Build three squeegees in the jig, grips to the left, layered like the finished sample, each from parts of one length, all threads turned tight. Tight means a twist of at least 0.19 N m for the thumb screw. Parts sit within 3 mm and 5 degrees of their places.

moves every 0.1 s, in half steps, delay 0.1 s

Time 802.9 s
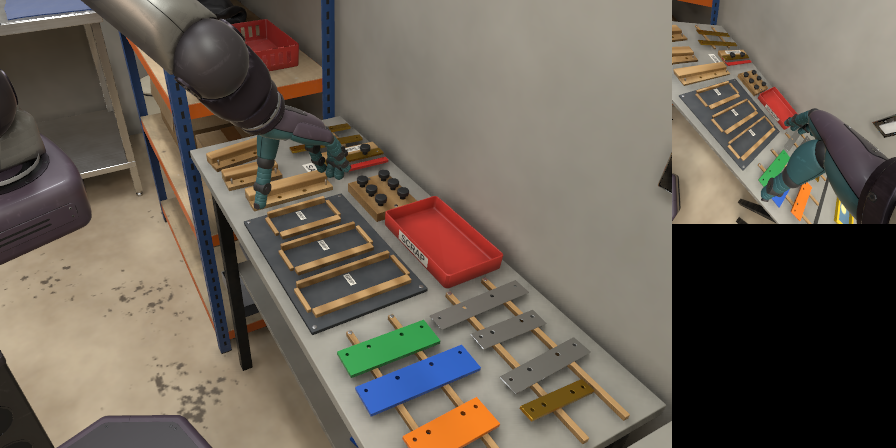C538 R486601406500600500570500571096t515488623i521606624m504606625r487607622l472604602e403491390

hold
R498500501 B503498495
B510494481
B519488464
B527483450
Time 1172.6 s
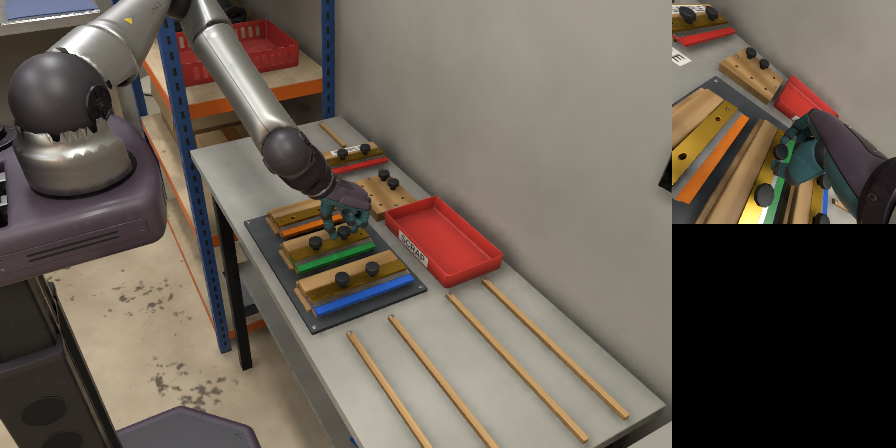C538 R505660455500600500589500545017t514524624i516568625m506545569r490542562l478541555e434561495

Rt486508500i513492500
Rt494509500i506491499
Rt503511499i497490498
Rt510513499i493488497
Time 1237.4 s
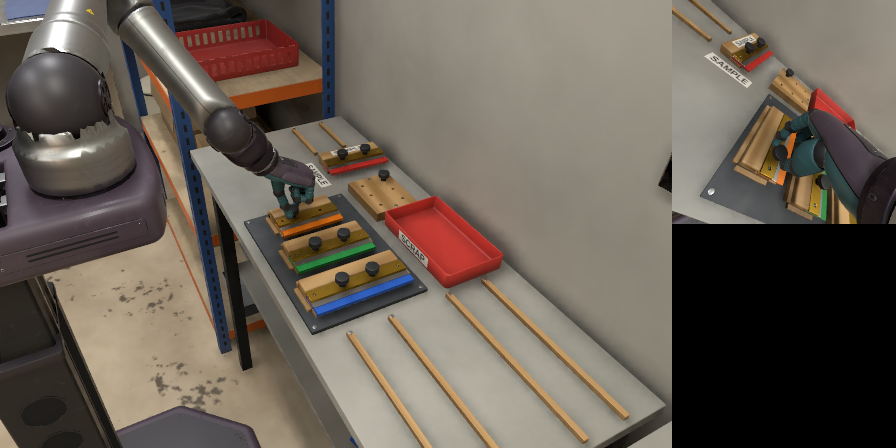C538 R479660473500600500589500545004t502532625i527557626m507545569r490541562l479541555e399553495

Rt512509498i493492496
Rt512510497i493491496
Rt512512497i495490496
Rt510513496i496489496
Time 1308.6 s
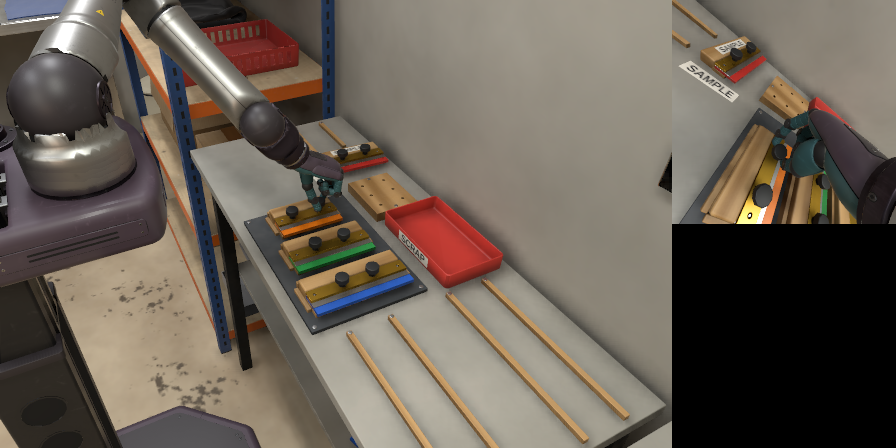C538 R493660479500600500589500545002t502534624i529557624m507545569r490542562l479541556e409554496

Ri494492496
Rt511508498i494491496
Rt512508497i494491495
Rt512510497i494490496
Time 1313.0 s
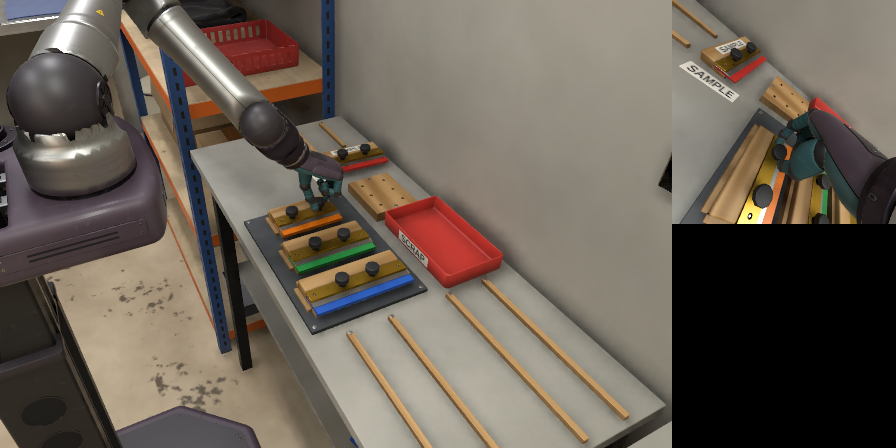C538 R493660479500600500589500545008t507530624i523561625m507545569r490542562l479541556e409554496

Rt511513496i496489496
hold
Rt503498499i498503500
Rt501496499i500506500
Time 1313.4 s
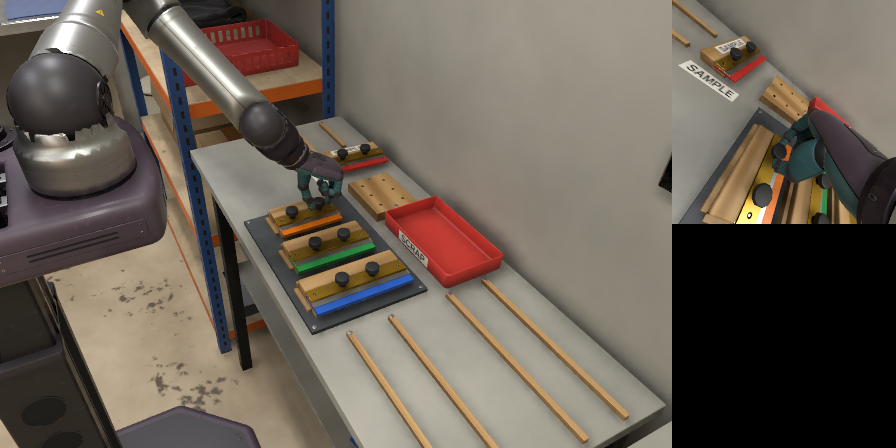C538 R493660479500600500589500545011t515527625i516562625m507545569r490542562l479541556e409554496

Rt499496500i501505500
Rt494498500i506503500
Rt488502500i511498500
Rt485506500i514494500
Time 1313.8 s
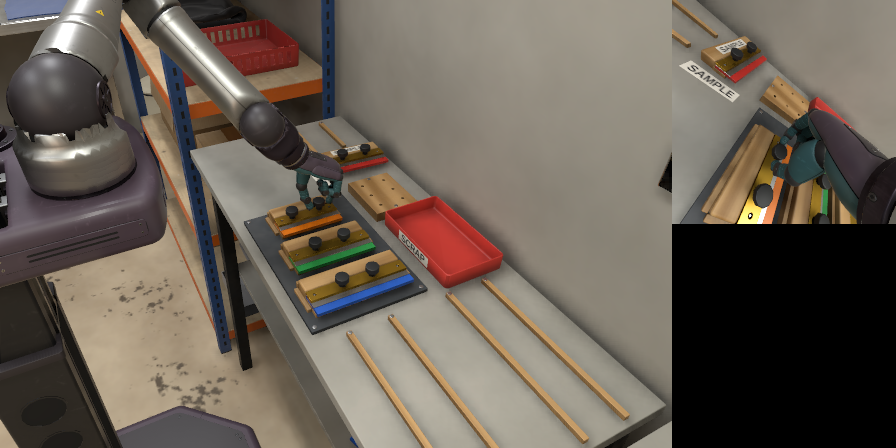C538 R493660480500600500589500545018t514523624i517567625m507545569r490542562l479541556e409554496

Rt489508500i510492500
Rt497509500i503491499
Rt506512499i496489497
Rt510513498i493488496
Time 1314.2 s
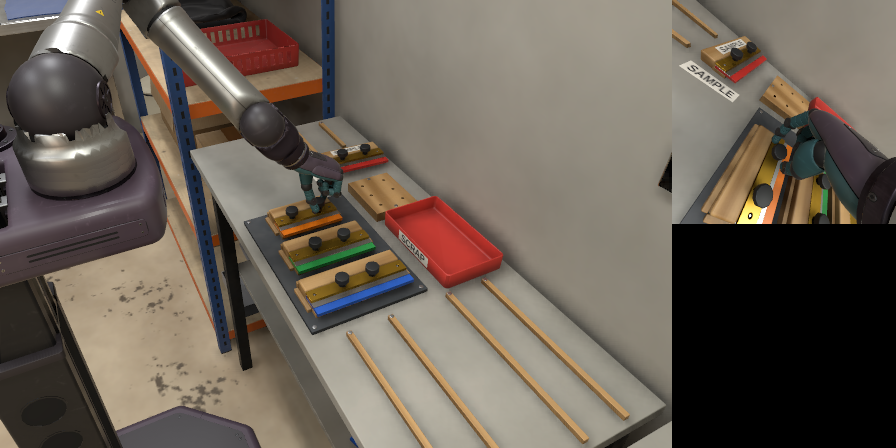C538 R493660479500600500589500545007t500531624i531559625m507545569r490542562l479541556e409554496

Rt511507499i494491497
hold
Rt511506499i495491497
Rt511508498i494491496
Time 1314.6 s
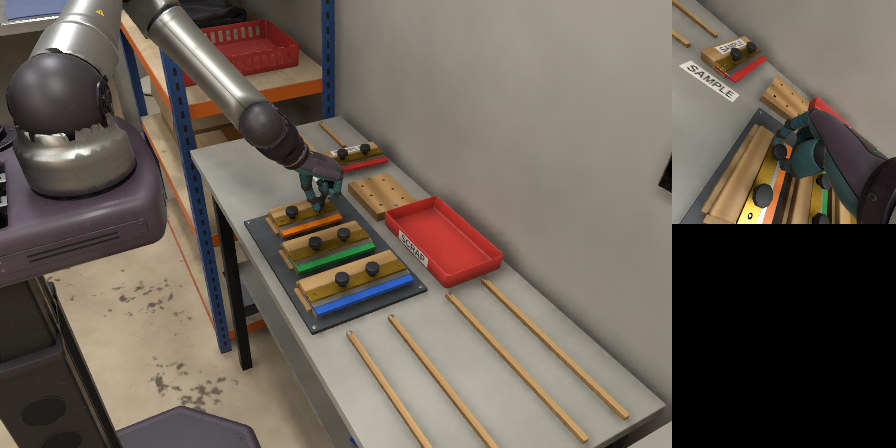C538 R493660479500600500589500545004t503533624i528558625m507545569r490542562l479541556e409554496

Rt511508498i493491496
Rt512509497i493491496
Rt512511497i494490496
Rt511512496i495489496
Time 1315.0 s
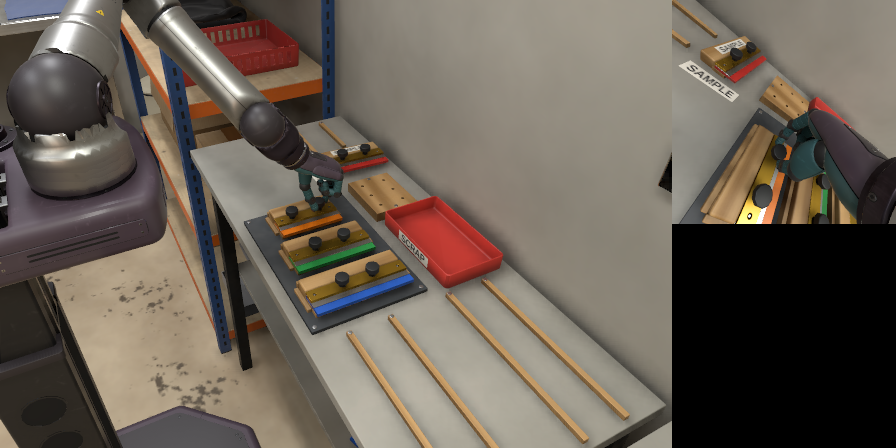C538 R493660479500600500589500545009t508529624i522561625m507545569r490542562l479541556e409554496

hold
Rt504499500i497502500
Rt502497500i499505500
Rt501496500i500506500
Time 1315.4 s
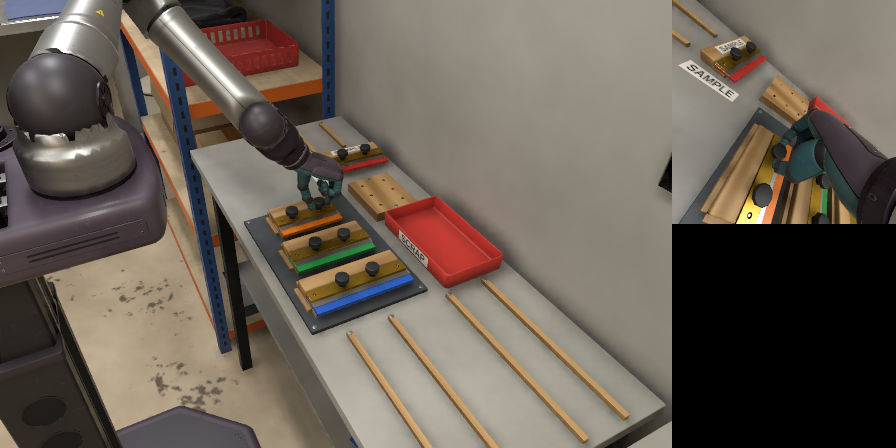C538 R493660479500600500589500545012t514527624i515562625m507545569r490542562l479541556e409554496

Rt497497500i504504500
Rt491500500i510500500
Rt486505500i514495500
Rt487508500i513493500
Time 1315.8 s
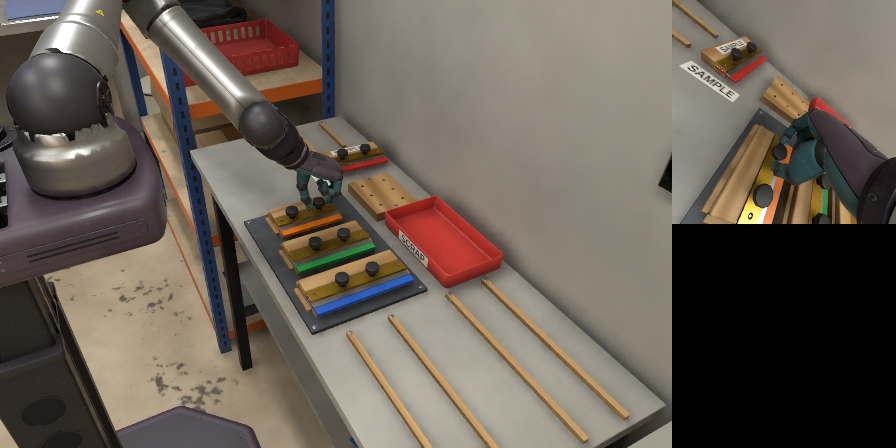C538 R493660480500600500589500545018t512523625i520567625m507545569r490542562l479541556e409554496

Rt494509499i506492499
Rt502511499i498490498
Rt509512498i493487496
Rt511508499i493490497
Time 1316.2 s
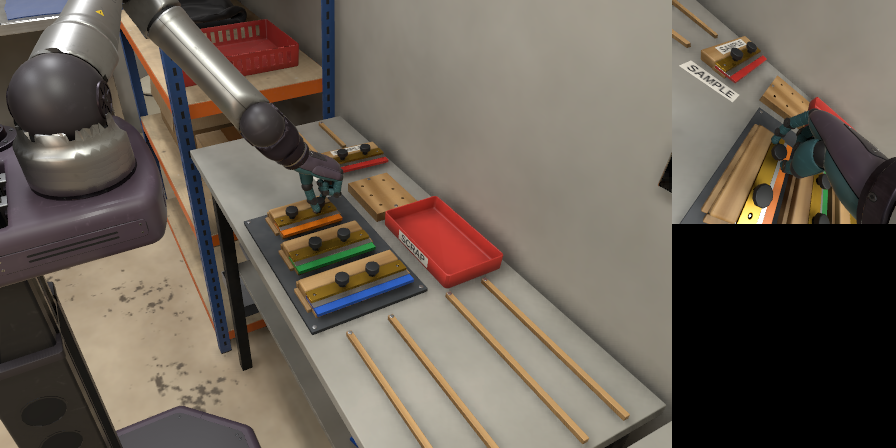C538 R493660479500600500589500545004t501533624i531558624m507545569r490542562l479541556e409554496

hold
Rt510507499
Rt510507498i494491496
Rt511508498i493491496
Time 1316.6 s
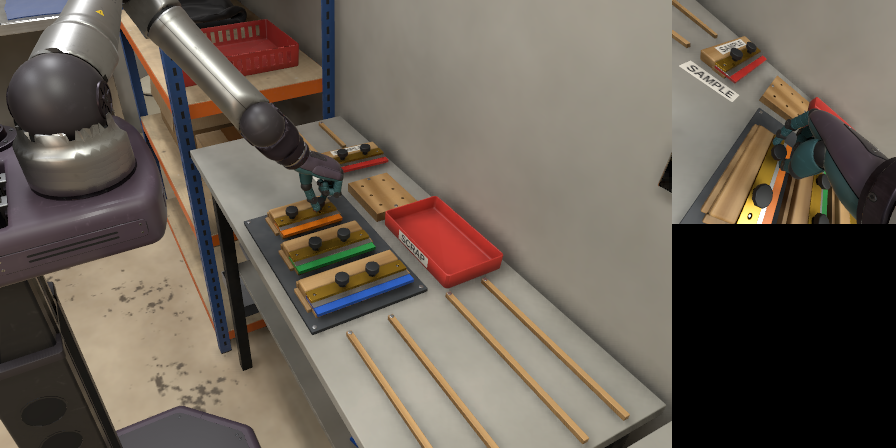C538 R493660479500600500589500545004t504533624i528558625m507545569r490542562l479541556e409554496

Rt512509498i493491496
Rt512510497i494490496
Rt511512496i495490496
Rt510513496
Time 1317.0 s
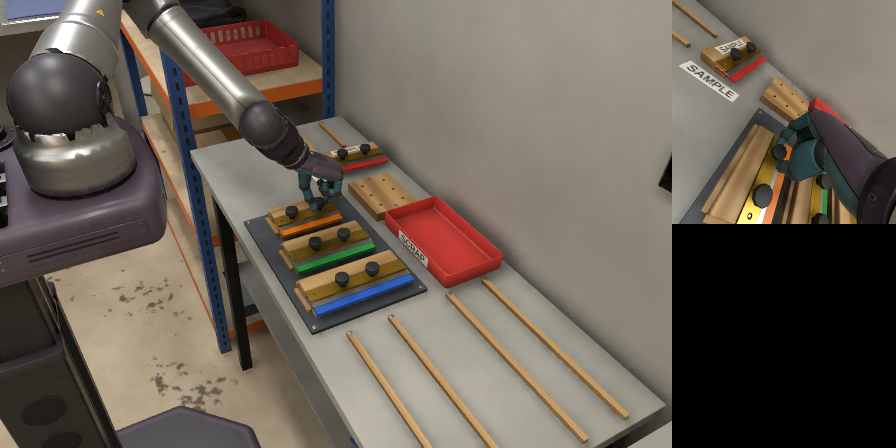C538 R493660479500600500589500545009t509529625i521561625m507545569r490542562l479541556e409554496

Rt505500500i497501500
Rt503498500i499503500
Rt502496500i499505500
Rt500497500i502504500
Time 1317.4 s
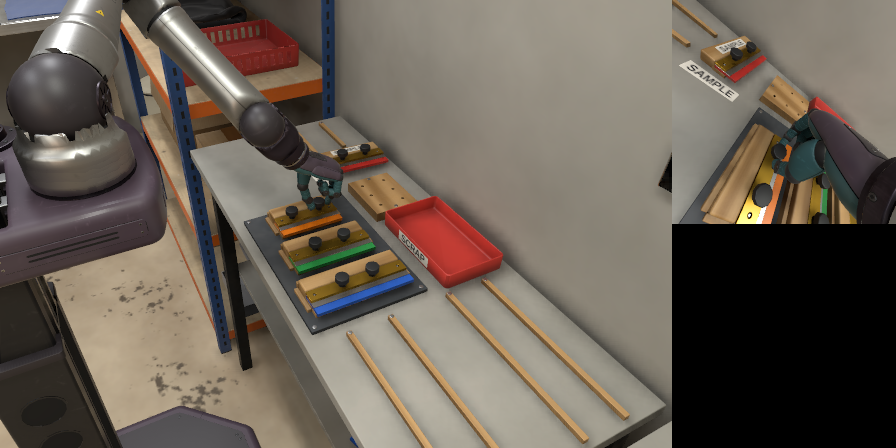C538 R493660479500600500589500545013t514526625i516564625m507545569r490542562l479541556e409554496

Rt493499500i507502500
Rt487503500i513498500
Rt485507500i514494500
Rt490508499i509493499
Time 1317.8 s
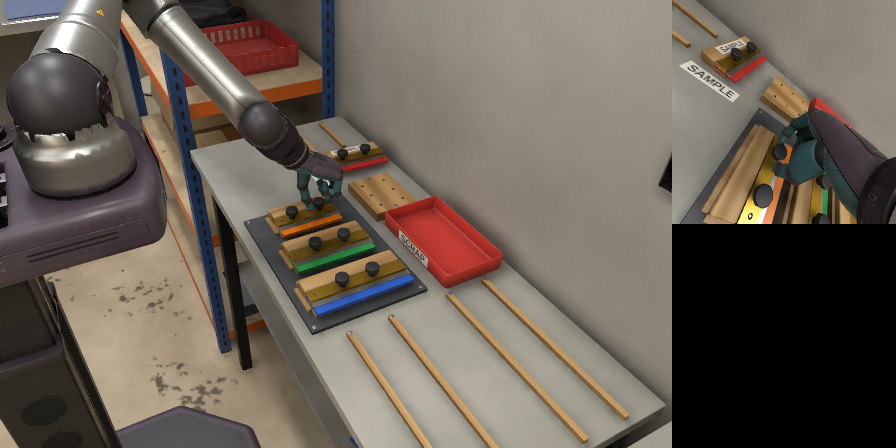C538 R493660480500600500589500545017t509524625i522567625m507545569r490542562l479541556e409554496

Rt499510499i501491499
Rt507512498i495488497
Rt510512499i493487497
Rt510507499i494491497
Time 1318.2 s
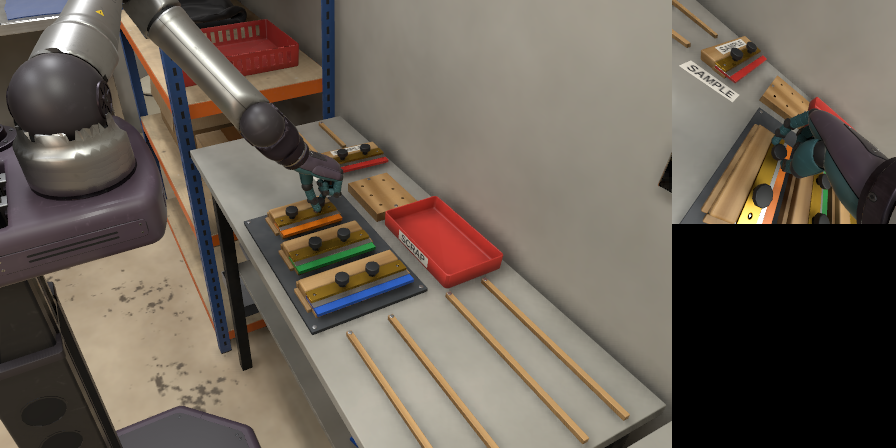C538 R493660479500600500589500545002t502534624i530558624m507545569r490542562l479541556e409554496

Rt510506500
Rt511506499i494492496
Rt512507498i494492496
Rt512508497i493491496
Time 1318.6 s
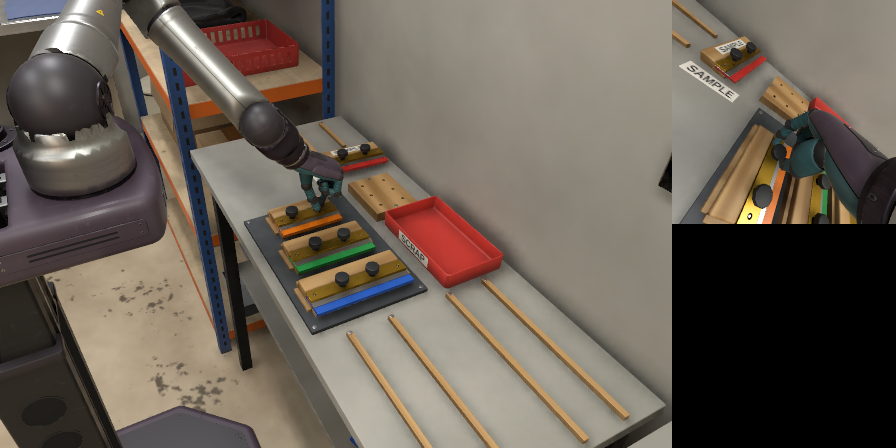C538 R493660479500600500589500545004t504533624i527558625m507545569r490542562l479541556e409554496

Rt512509497i493491496
Rt512511497i494490496
Ri496489496
Rt509513496i498489496
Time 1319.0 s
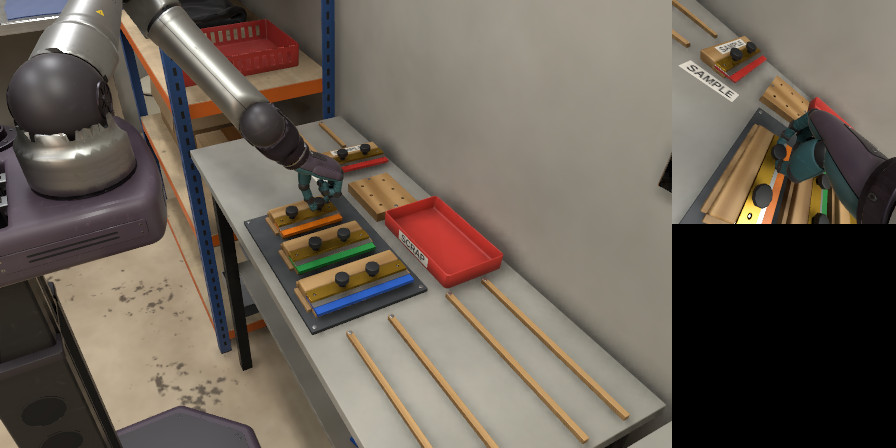C538 R493660479500600500589500545010t510528624i519562625m507545569r490542562l479541556e409554496

Rt504499500i498502500
Rt502496499i499505500
Rt501496500i501505500
Rt496498500i505503500
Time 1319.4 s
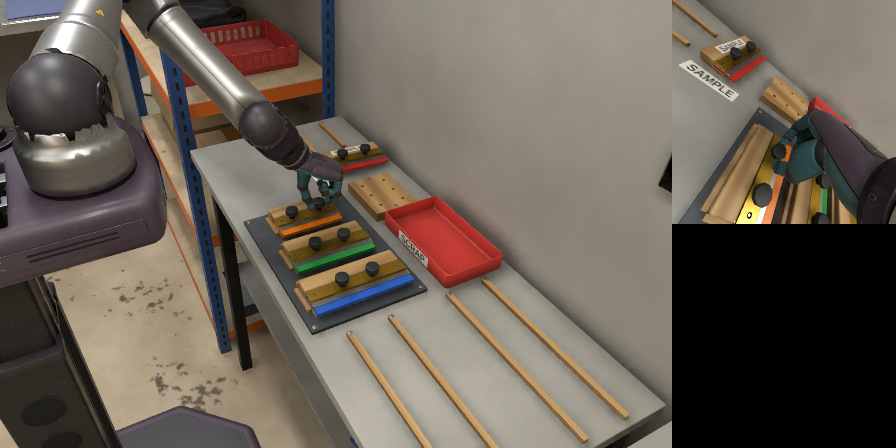C538 R493660479500600500589500545014t514526624i515564625m507545569r490542562l479541556e409554496

Rt490501500i511499500
Rt486505500i514495500
Rt487507500i512493500
Rt495509499i504492499
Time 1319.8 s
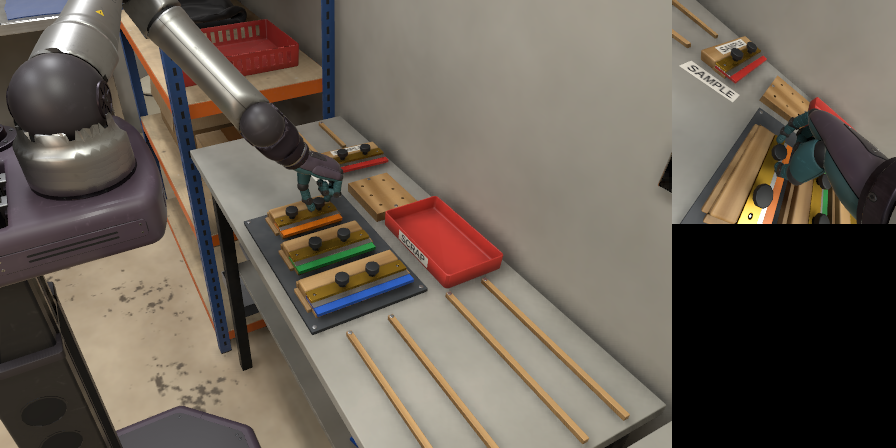C538 R493660480500600500589500545015t506525624i526565625m507545569r490542562l479541556e409554496

Rt504511499i497490498
Rt510513498i493487496
Rt511508500i494490497
Ri494491497
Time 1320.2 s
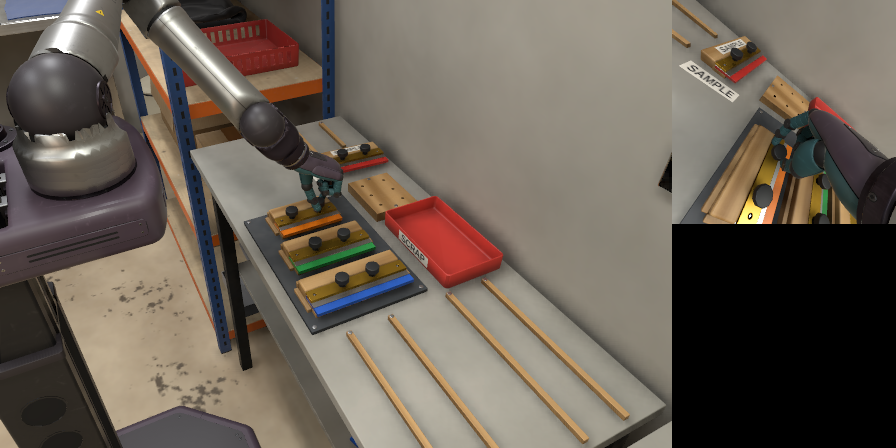C538 R493660479500600500589500545002t502534624i529557624m507545569r490542562l479541556e409554496

Rt510507499
Rt511507498i494492496
Rt512508498i493491496
Rt513508497i493491496
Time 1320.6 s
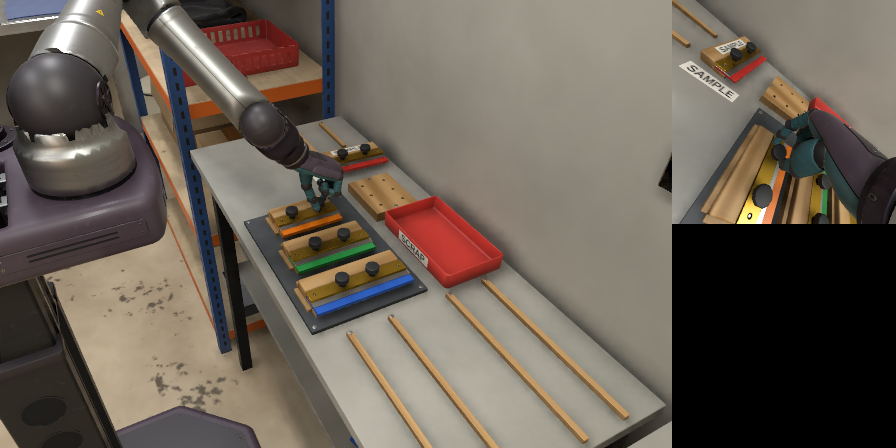C538 R493660479500600500589500545004t504532624i527559625m507545569r490542562l479541556e409554496

Rt512510497i493490496
Rt512512496
Ri497489496
Rt504500500i497501500
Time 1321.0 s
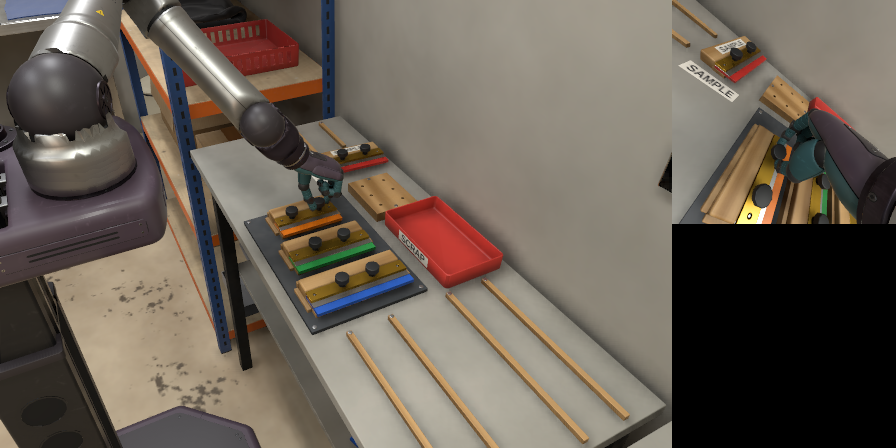C538 R493660479500600500589500545011t511528624i518562625m507545569r490542562l479541556e409554496

Rt502497500i498504500
Rt501496500i499506500
Rt499497500i503504500
Rt492500500i508501500
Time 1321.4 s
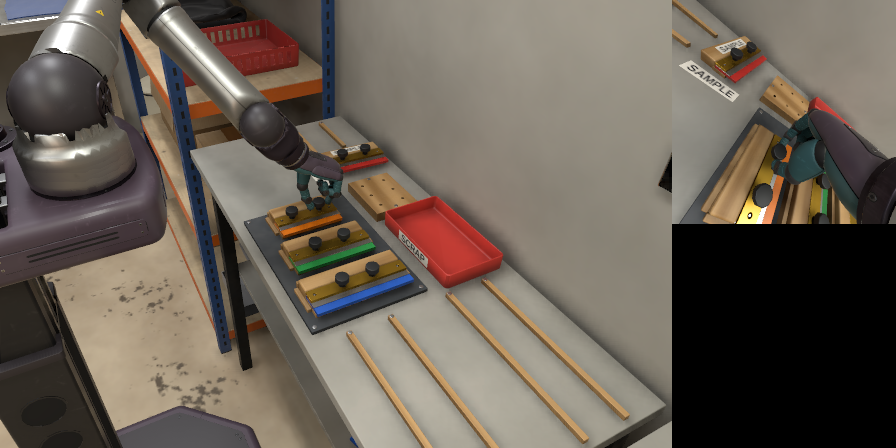C538 R493660479500600500589500545016t515525625i515565625m507545569r490542562l479541556e409554496

Rt486504500i513496500
Rt485507500i513493500
Rt492508499i508492499
Rt501510499i500491498
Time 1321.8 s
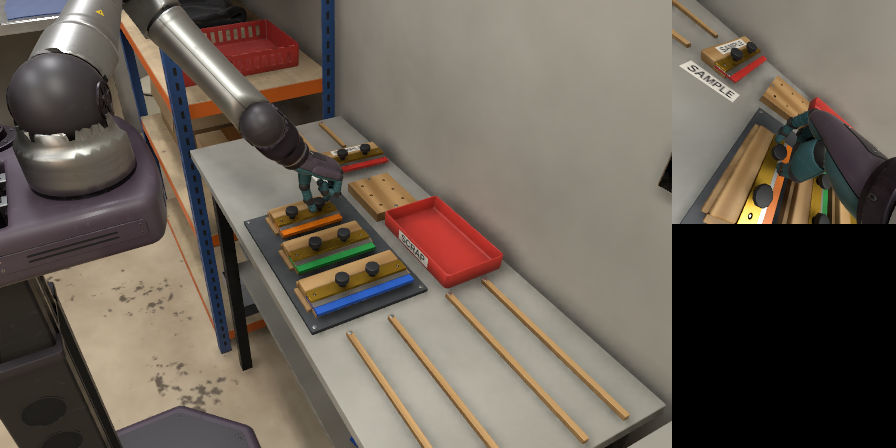C538 R493660479500600500589500545013t502526625i528564625m507545569r490542562l479541556e409554496

Rt509512499i494488497
Rt510512499i493488497
Rt510507499i494491497
Rt510507499
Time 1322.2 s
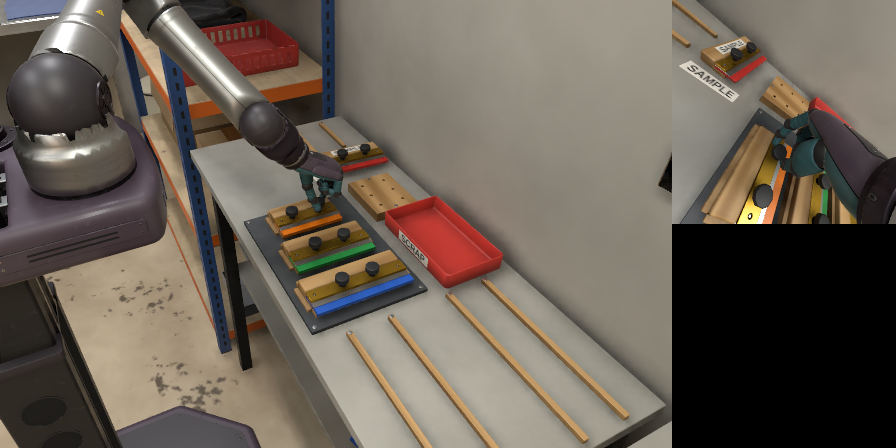C538 R493660480500600500589500545002t502534624i529557625m507545569r490542562l479541556e409554496

Rt511507498i494492496
Rt512507498i494492496
Rt512508497i493491496
Rt513510497i494490496
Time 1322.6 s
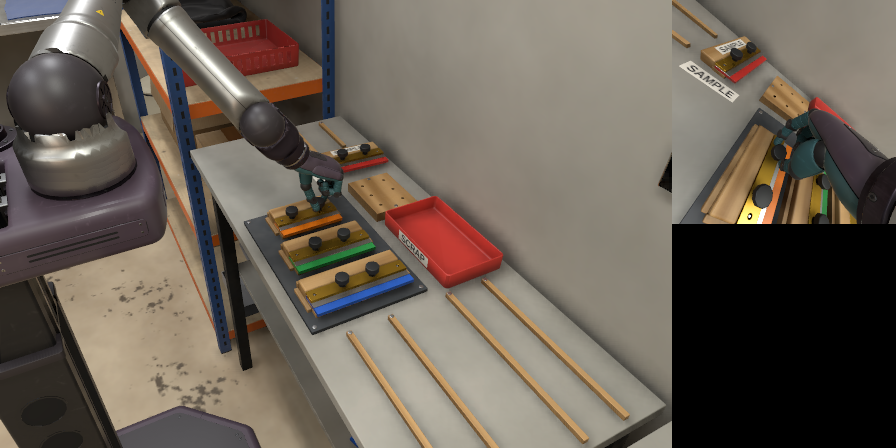C538 R493660479500600500589500545006t505531624i525560625m507545569r490542562l479541556e409554496

Ri495490496
Rt510512496i496489496
Rt509513496
Rt503498500i497503500
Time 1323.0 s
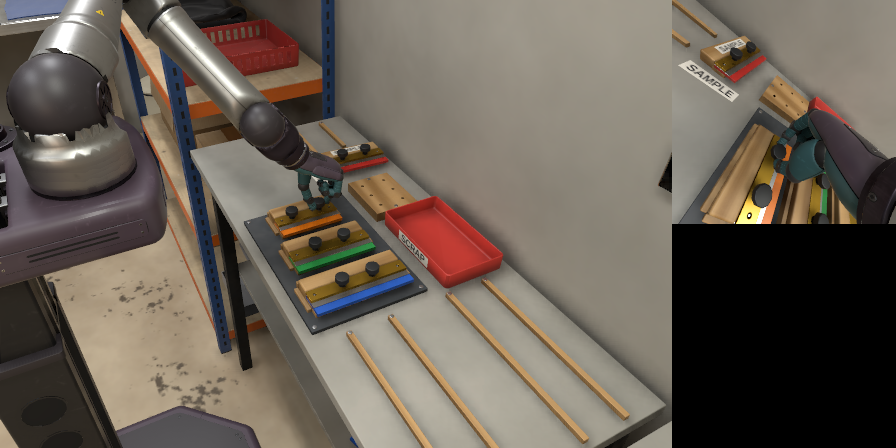C538 R493660479500600500589500545011t513528625i518562625m507545569r490542562l479541556e409554496

Rt501496500i499506500
Rt499496500i501506500
Rt494498500i506503500
Rt489502500i512498500
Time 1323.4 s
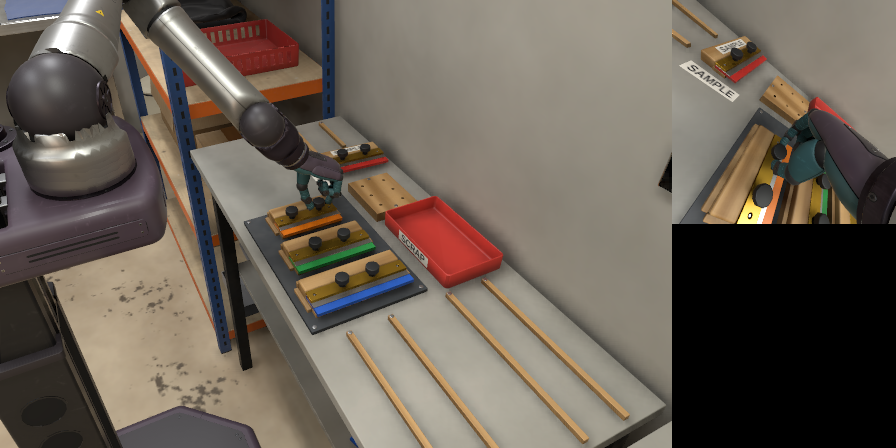C538 R493660479500600500589500545017t515524624i515566625m507545569r490542562l479541556e409554496

Rt485506500i514494500
Rt489508500i510492500
Rt497509499i503491499
Rt506512499i496489498
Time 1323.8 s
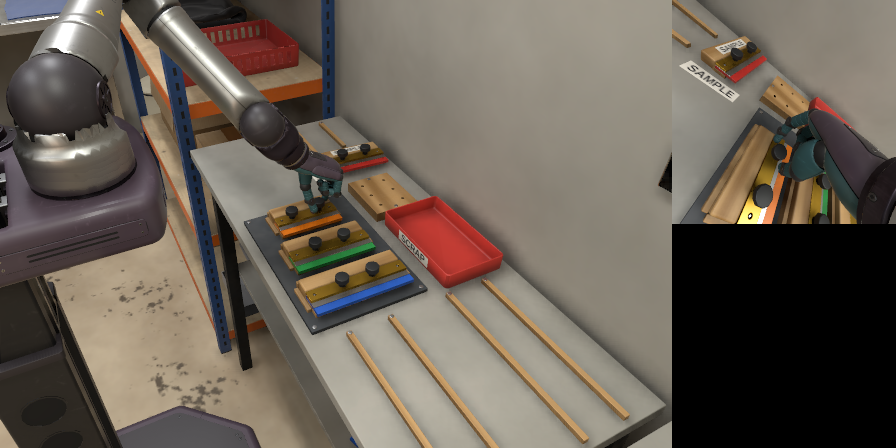C538 R493660479500600500589500545011t500528625i530562625m507545569r490542562l479541556e409554496

Rt510513498i493488496
Rt511507499i494491497
hold
Rt511506499i494492497
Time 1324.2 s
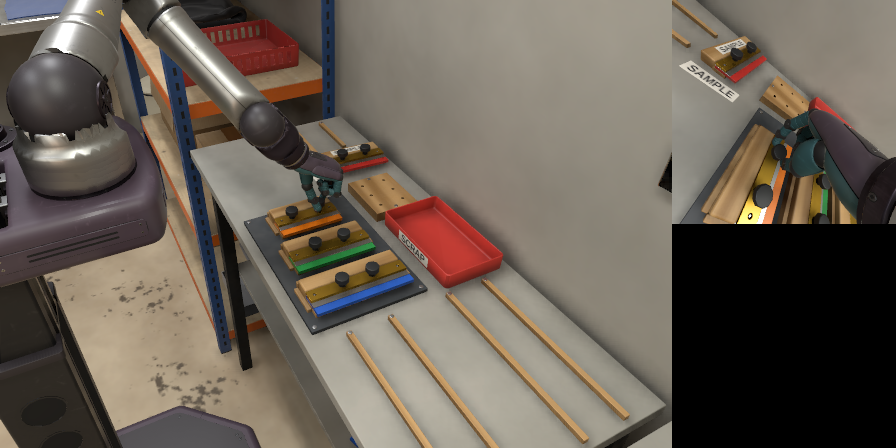C538 R493660479500600500589500545002t502534624i528557625m507545569r490542562l479541556e409554496

Rt511507498i494491496
Rt511508498i493491496
Rt512510497i494491496
Rt512511497i494490496
